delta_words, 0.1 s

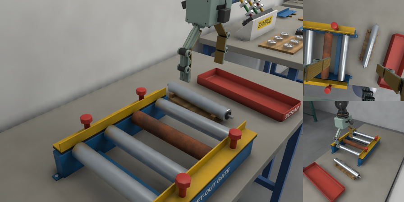R 163 392 846, 0 100 0, 68 0 73, 176. Base. Camera 611, 0 51 86, 100 1 0

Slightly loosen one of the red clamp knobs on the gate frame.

R right 0 tipaway 0 B499536499
